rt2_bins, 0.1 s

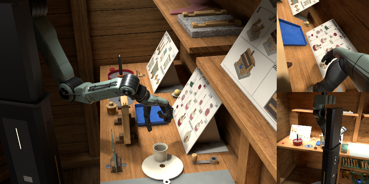R 48 -582 139, -7 -17 -98, 84 -55 4, 84, tips 20 4 149, 30 107 150, 8 108 150, -13 48 79. Base. Camera -1229 -937 954, 85 29 -44, 31 -95 -4

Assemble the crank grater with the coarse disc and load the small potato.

0 110 121 123 121 133 130 68 128 128 128 128 128 128 128 128 128 128 128 128 128 128 128
